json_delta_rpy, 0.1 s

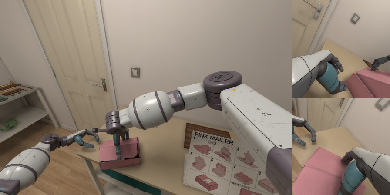R 614 68 938, -22 -2 -97, 96 -18 -21, 119, tips 15 -36 141, 30 125 153, 6 128 152. L 728 274 858, -33 -85 -42, -93 36 1, 37, tips 21 -29 153, 30 -87 154, 6 -86 154. Base. Camera 153 -12 1542, 85 -11 -52, -13 -99 0

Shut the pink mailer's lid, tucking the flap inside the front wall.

{"right": {"position": {"x": -0.3, "y": 0.4, "z": 1.1}, "rotation": {"roll": 0.4, "pitch": 0.8, "yaw": 0.1}}}
